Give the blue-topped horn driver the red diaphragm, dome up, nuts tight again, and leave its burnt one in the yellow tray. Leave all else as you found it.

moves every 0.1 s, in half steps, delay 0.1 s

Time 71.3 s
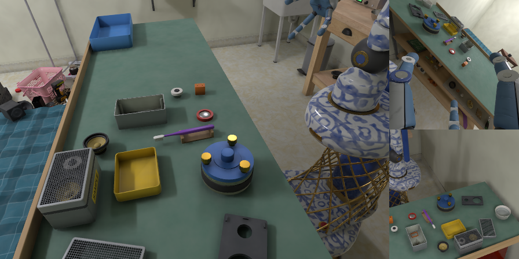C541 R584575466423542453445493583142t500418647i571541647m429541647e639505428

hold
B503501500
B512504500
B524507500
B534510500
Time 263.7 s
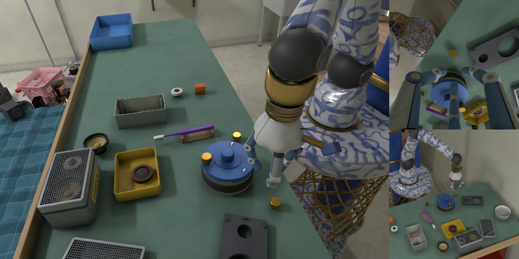C541 R537605337499600500413500451034t500475646i521512647m478513646e579511397

R517552490498426500500
R506554497498436500500
R502546500500450500500
R500532500500466500500
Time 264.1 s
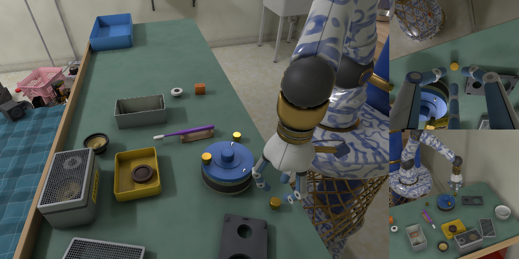C541 R540616335500600500449500414034t500475646i521512647m478513647e574513395

R500516500498482500500
hold
hold
hold
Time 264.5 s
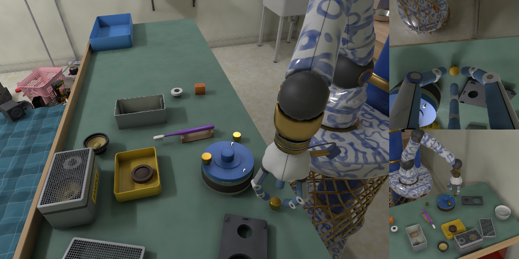C541 R540620335500600500460500409034t500475646i521512647m478513647e572514395

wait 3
R500516500
R500532500e479512493
R498536500
R500532500
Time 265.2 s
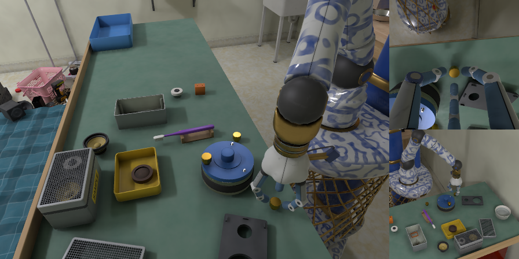C541 R540624335501600500460500409034t500475646i521512647m478513647e569515394

R502518500
R500506500
hold
hold
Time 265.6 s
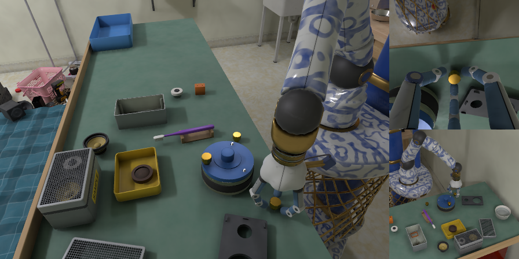C541 R540627335501600500459500409034t500475646i521512647m478513647e568516393

Rt500502500i497498500m502498500
Rt500504500i495497500m504497500
hold
Rt500504500i495497499m504498500
Rt500504500i495497499m504498500
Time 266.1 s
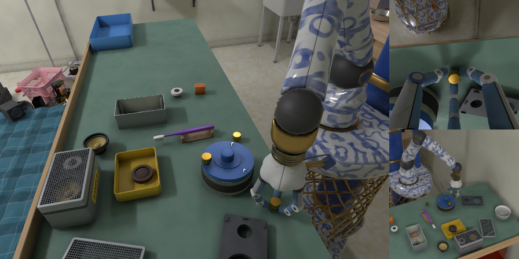C541 R540627335500600500460500409025t500479646i517510647m482510647e568516393

Rt500504501i495497500m504498500
Rt500504500i499500500m501500500
Rt500503498i494497497m506497497
Rt500508495i488493493m512493493
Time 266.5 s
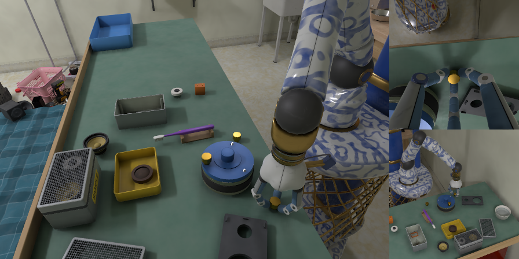C541 R540627335500600500460500409022t500482647i515509647m483510647e568516393

Rt500512494i483490490m517490490
R500498500500496500500
R500484500500476500500t500511495
R500468500500452502500m515491492
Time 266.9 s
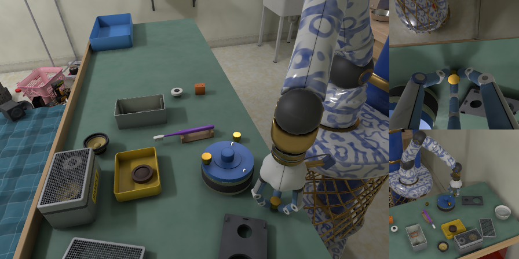C541 R540626335501600500466500406019t500482646i514508646m484509646e568516394

R500454500500428502500
R500446500500414500500i484492491
R498446504500410500500
R493452507498408500500
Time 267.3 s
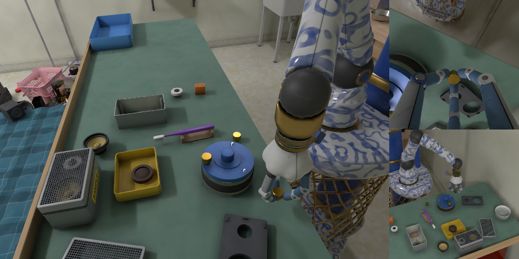C541 R540616335500600500525500403019t500482646i514508646m484509646e570514399

R487460510498406500500
R482466516500406502500
R475476523500408502500
R470484528500408502500
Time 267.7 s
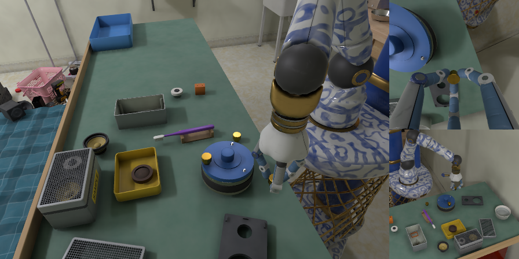C541 R536608339500600500581500441019t500482646i514508646m484509646e570513405

R462492531500408500500e473510535
R459496533500408500500e467514536
R461498535498414502500e471514537
R468500532500424502500
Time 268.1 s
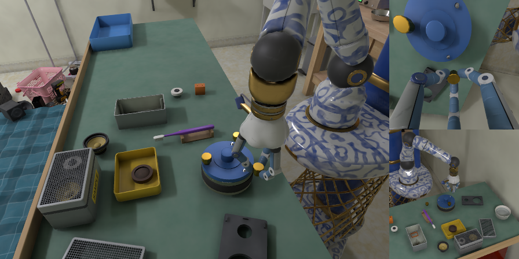C541 R528607346500600500600500504019t500482646i514508646m484509646e564516412

R475500525500442502500
R480500516500460500500
R491500509500480500500
hold
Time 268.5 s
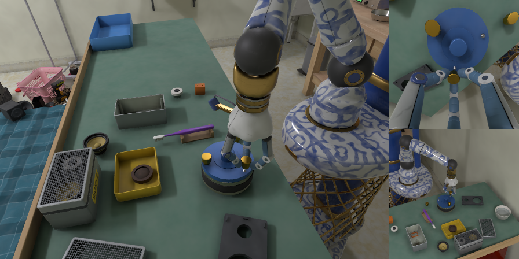C541 R523608349500600500594500535019t500482646i514508646m484509646e560518416

hold
R500498500500500500500
hold
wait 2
R500508500
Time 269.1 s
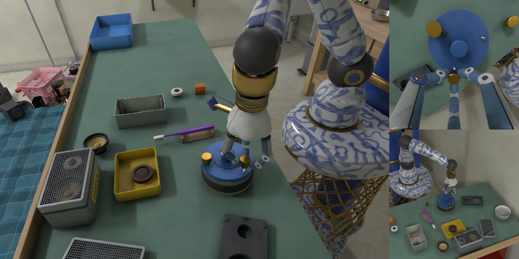C541 R523607349500600500593500536019t500482646i514508646m484509646e560518416

R502514502
R502514502
R500512500
R500510500500510500500
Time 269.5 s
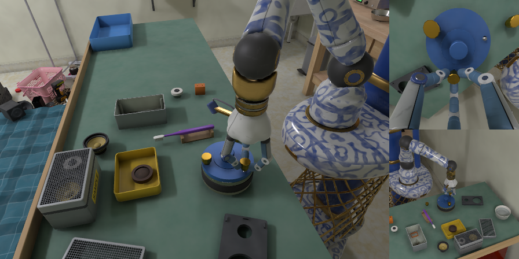C541 R523610350500600500594500535019t500482646i514508646m484509646e559518416

R500508500500526500500
R498504500500560500500
R498502498500594498500
R498502498502612498500
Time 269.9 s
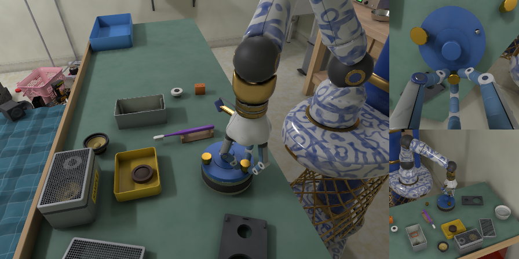C541 R524611350500600500600500494019t500483645i514508646m485510646e562516413

R499502496502616498500
R499502496500618500500
R500502498500618500500i483493491m513489492
R500502500500616498500
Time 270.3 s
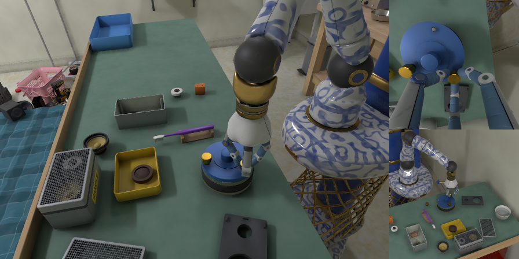C541 R524611350500600500561500421019t500483645i515507646m485510646e568514408

R500502500500616498500
R500502502502618498500
R498502502502616498500
R496502501500616500500
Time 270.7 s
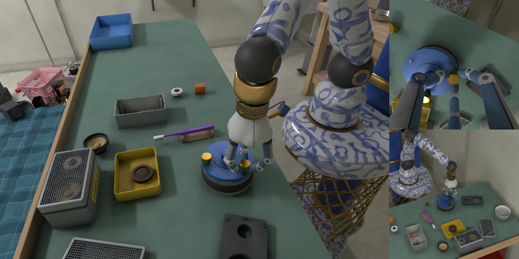C541 R524611349500600500480500402019t500483645i515508646m485510646e571513404

R496502501500616500500
R496502501500616498500i482494491e503500490
R494502499500616498500
R496502499502618498500
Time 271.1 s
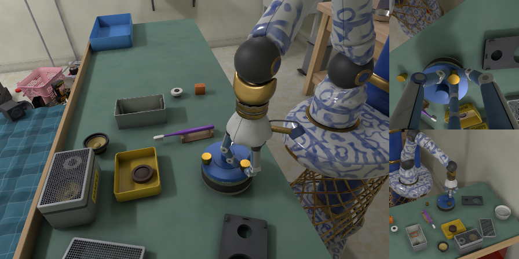C541 R524611349500600500413500450019t500482646i515508646m485509646e573512402

R496502498502618500500
R498502500500616500500
R500502500500616500500
R500502500500616500500
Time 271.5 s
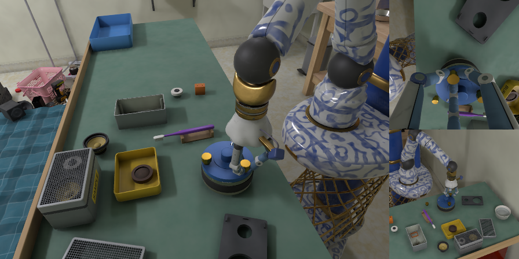C541 R523611349500600500406500534019t500482646i513508646m484508646e575512399

R500502500500616500500
R500502500500616498500
R500502500500616498500
R500500500502616500500
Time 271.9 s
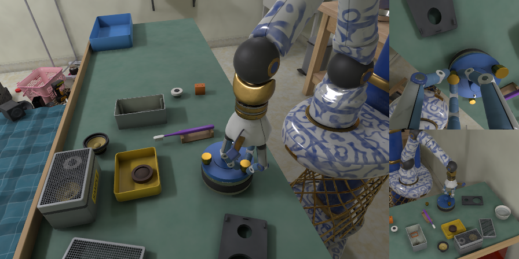C541 R523611349500600500464500593019t500482646i513509646m483509646e577511397

R500498500502616500500
R500496498500616500500i485492492e504498497
R500494498500608500500
R500494498500568500500
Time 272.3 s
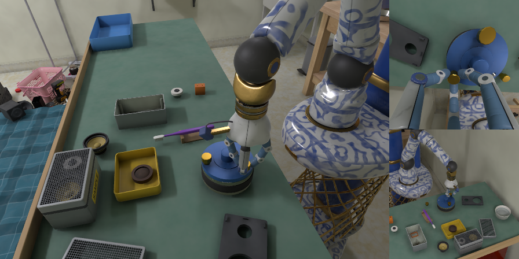C541 R523611350500600500545500589019t500483646i514509646m483509646e579511395

R500494498500524500500
hold
hold
Rt500505498i492496496m508495497
R500494498500494500500t500499500i499500500m501500500
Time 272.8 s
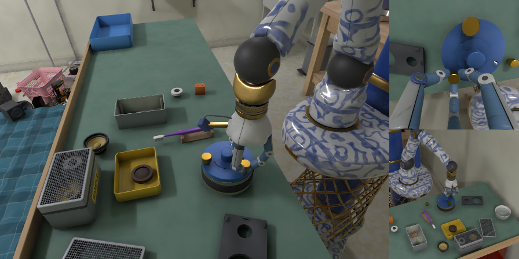C541 R523611350500600500555499584019t500482646i514509646m483509646e579511395

R500492498498486500500i501500500m499500500
R500490498498474500500t500498500i501500500m499500500
R500494500500438502500t500498500i501500499m498501499
R500498500500404502500t500497500i501500499m498501499
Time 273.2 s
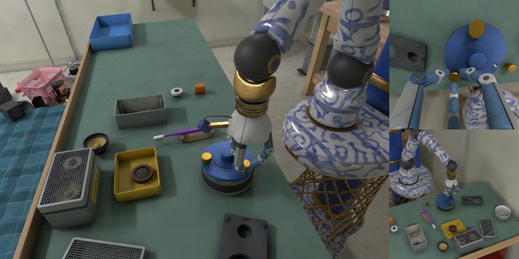C541 R523609349500600500533500594024t500480646i516510647m481510647e579511396

R500500500500388500500t500499500m498501499
R500500502500386500500m499501500
R500500502500384500500t500499500i503501500
R500498500500386500500
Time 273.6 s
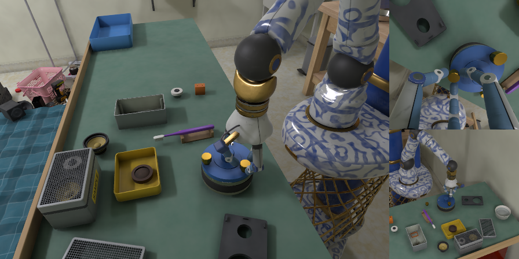C541 R523609350500600500452500587027t500479646i517511646m480511646e577511397

R500500500498386500500
R500500500498386500500t500499500
R500500502500384502500t500499501
R500500500500384502500
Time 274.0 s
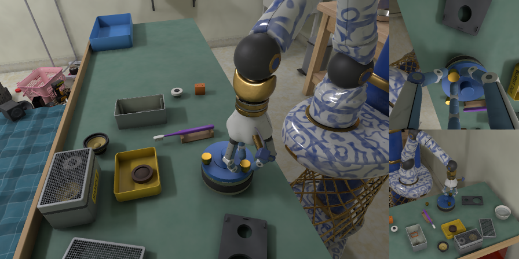C541 R523609349500600500402500521030t500477646i520511646m480512646e576511399

R500500500500386500500
R500498500500386500500
R500498500498384500500
R502500500498384500500
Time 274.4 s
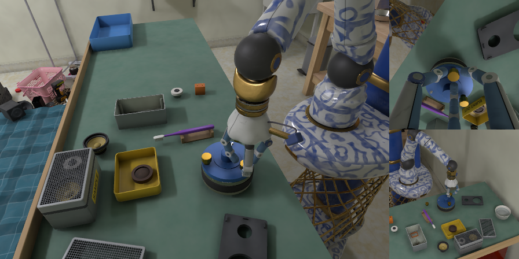C541 R524609349500600500420500440030t500477647i520511647m480512646e574511401

R500500500500386502500e486504516
R500500500500386502500
R500498502500386500500
R500500500500384500500
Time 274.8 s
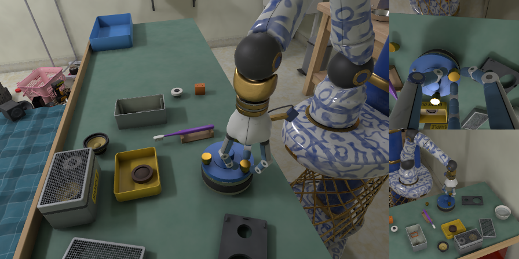C541 R524609350500600500492500400030t500477647i520511647m480512646e571512405

R500500500498384502500
R500498500498386502500
R502498500500386502500
R500500500500386502500
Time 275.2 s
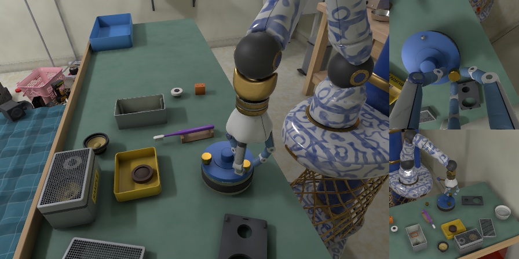C541 R524609349500600500570500429030t500477647i520511647m480512646e569513408

R500502502500386500500
R500502502500386500500
R500502500498384502500
R500502500498392502500e472514527
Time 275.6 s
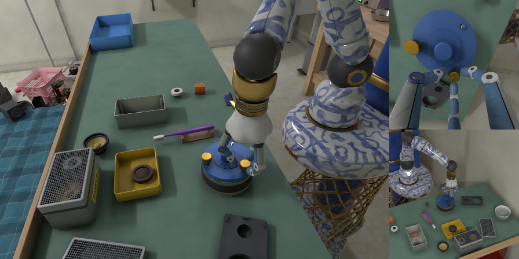C541 R524610349500600500600500506030t500477647i520511647m480512646e564515412

R500502502500432502500
R500502500500476500500
hold
hold
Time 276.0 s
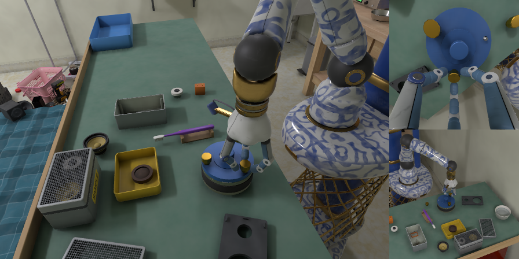C541 R524610350500600500593500536030t500477647i520511647m480512646e561517414

Rt500503500i498499500m502499500
R500498500500502500500t500506500i496498500m504498500
R500498500500504500500
Rt500506500i496497500m504498500
R500500500500504500500t500500499i496497500m504498500
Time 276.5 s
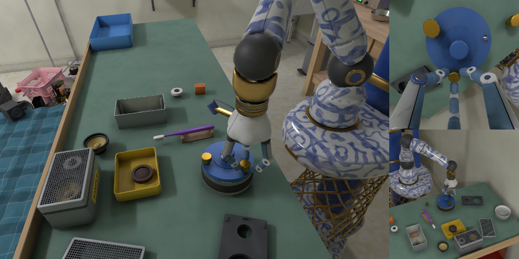C541 R524610350500600500594500534023t500482647i517510647m483510646e562517414

R500500500500514500500t500504498i497498498m503498498
R500502500500552500500t500510495i490494494m510494494
R500502500500592498500t500515493i483491490m516490490
R502500500502612498500t500516493i481490489m517488490
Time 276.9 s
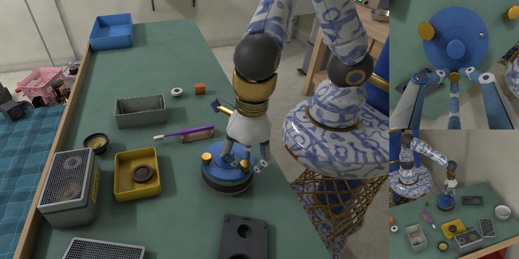C541 R524610349500600500600500508020t500483646i516509646m485510646e564515412

R500498500502616498500
R500498500500616498500t500515493
R500500500500616500500
R500500500502616498500
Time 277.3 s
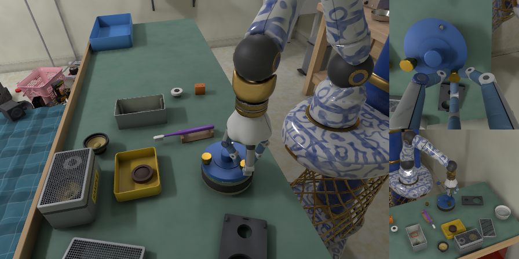C541 R524610350500600500571500430019t500484646i515509646m485510646e569513407

R500500500502616498500
R500500500500616498500
R500500498500616500500
R500500498500616500500
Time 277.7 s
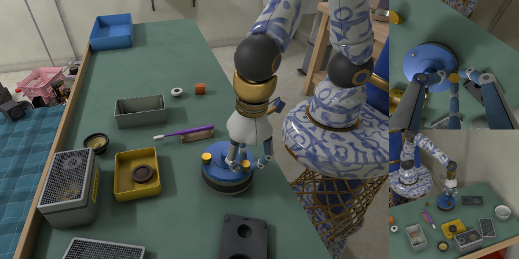C541 R524610350500600500493500400019t500484646i515509646m485509646e572512403

R498500500500616498500
R498500500500616498500e505500493
R498500500500616498500
R498500500500616498500
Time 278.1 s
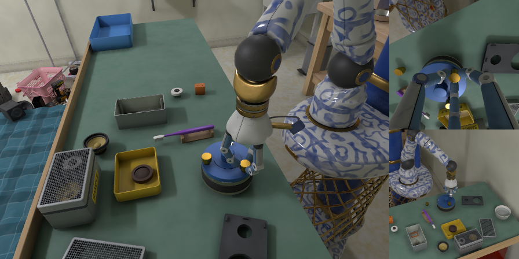C541 R524610350500600500420500440018t500483646i515508646m485509646e574512401

R498500500502616500500
R498500500502616500500
R498500500500618500500
R498500502500616500500
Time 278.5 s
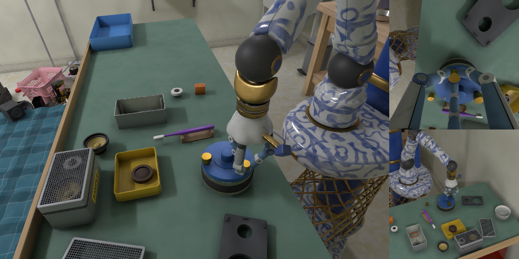C541 R524610349500600500402500522018t500483647i515508646m485509646e576511399

R498500502500616500500
R498500502500616500500i481492490
R500500502500616500500
R500500502500616498500
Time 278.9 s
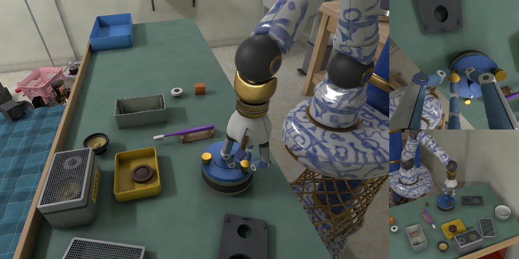C541 R524610349500600500454500589018t500483647i515509646m485509646e578511397

R500500502502616498500
R500500502502616500500
R500500502502608500500e502500498
R500500502500568500500
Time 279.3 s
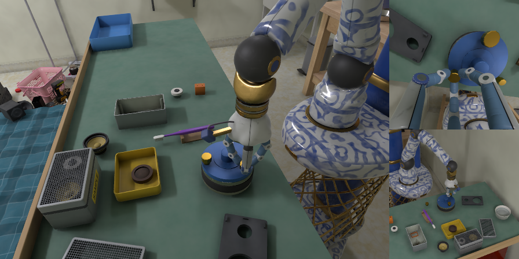C541 R524610349500600500536500593018t500483647i515509646m485509646e579511395

R500500502500526500500
hold
hold
R500500500500498500500t500512495i487493493m513492493
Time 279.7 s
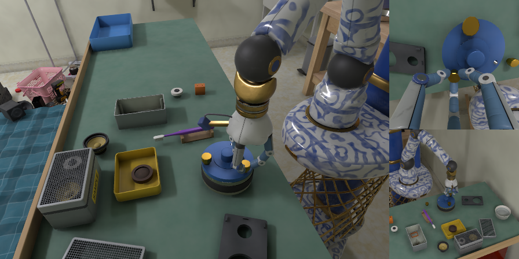C541 R524610350500600500555500584018t500483646i514509646m484509646e579511395

R500500500500494500500t500504498i495497498m505497498
R500498500500486500500t500499500i501500500m499500500
R500496500500474500500t500499500i501501500m499501500
R500496500500440500500t500498500i502501500m499501500
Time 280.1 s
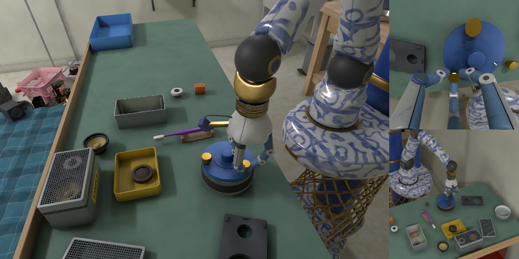C541 R524610350500600500546500589022t500481647i516510646m482509646e579511396

R500498500500404500500t500498500m499501500
R500500502500388500500t500497499i503501499m498502499
R500500502500386502500
R502500500498386502500t500497500i502501500m499501500
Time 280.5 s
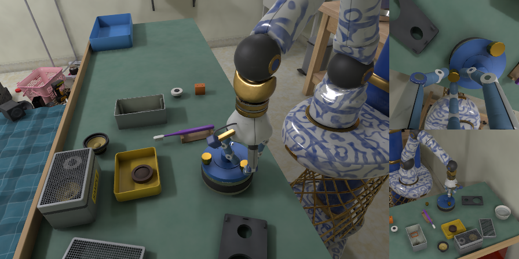C541 R524610350500600500461500592028t500478646i518511646m480511646e578511397

R502498500498384500500i502500501
R500498500500384500500i501500501
R500500500500384500500
R500500500500386500500m500501500
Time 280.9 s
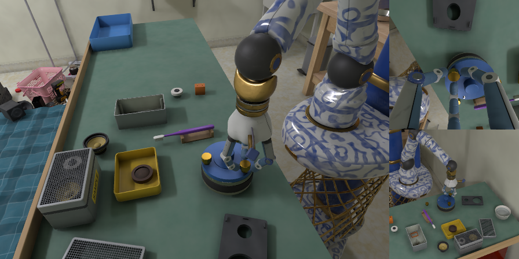C541 R524609350500600500409500541030t500477647i520512647m480511646e577511399

R500500500500386500500
R500500500498386502500
R500500500498384502500i501500500
R500498500500384500500
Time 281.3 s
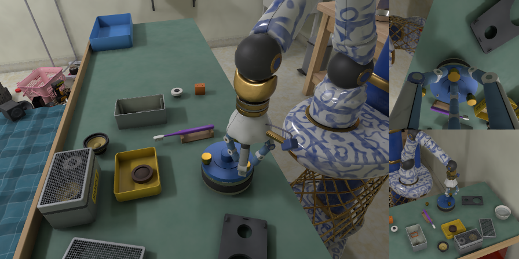C541 R524610350500600500409500459030t500477647i520511647m480512646e575511401

R500500500500384500500
R500500500500386500500
R500500500500386502500
R500498500498386502500e486504518
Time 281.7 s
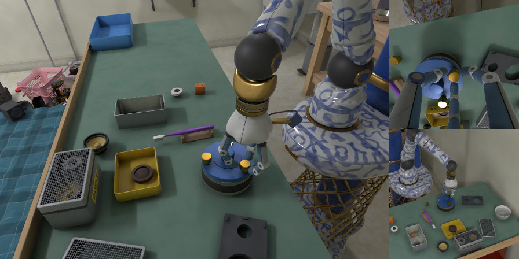C541 R524610350500600500472500404031t500477647i521512647m480512646e573512403

R500498500498386500500
R500500502500386500500
R500500500500386502500
R500500500500384502500
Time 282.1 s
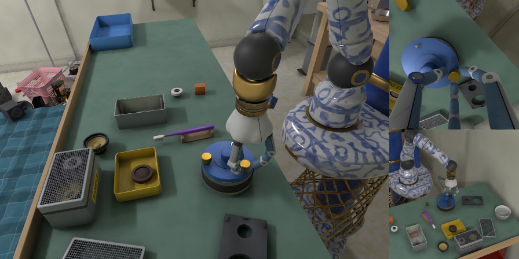C541 R524609350500600500553500415031t500477647i521512647m480512646e570513407

R500500500500384502500
R500500500498386502500
R500502500498386500500
R500504502500386500500
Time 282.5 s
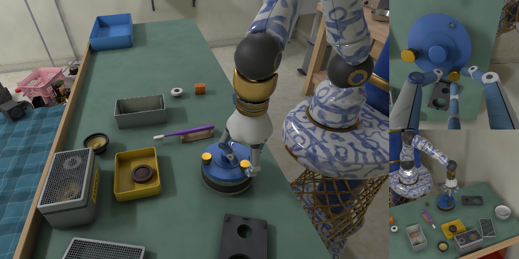C541 R524610350500600500599500485031t500477647i521512647m480512646e566515410

R500504500500392502500
R500502500498432502500
R500500500
hold
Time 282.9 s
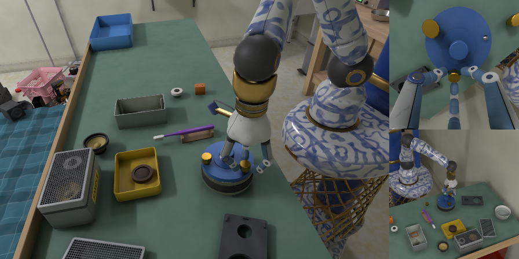C541 R523610350500600500593500536031t500477647i521512647m480512646e562516413

hold
Rt500505500i495498500m503498501
R500500500500502500500
Rt500505500i495498500m504498500
R500500500500504500500t500505500i495497500m505497500
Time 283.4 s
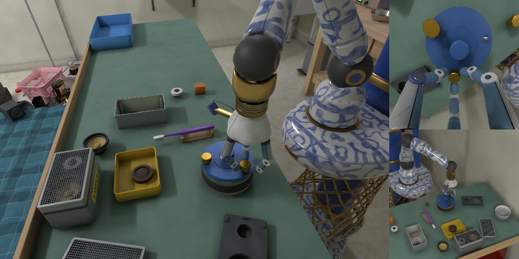C541 R524610350500600500594500535024t500481647i517510647m482511647e563516413

R500500500500506500500t500501500i500499500m505497500
R502500500500514500500t500504498i495497497m505497497
R500500500502552498500t500509495i488493493m511493493
R500500502502592498500t500515492i481490489m517489489
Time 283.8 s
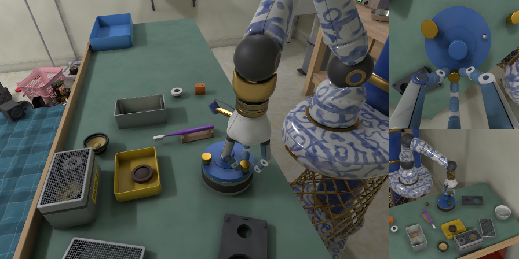C541 R524610350500600500597500525021t500481647i516509647m484510647e564516412

R500500500500610500500t500516492i480490489m518489489
R500498500500614500500t500515493i481490489
R500498500502616498500
R500498500502618498500
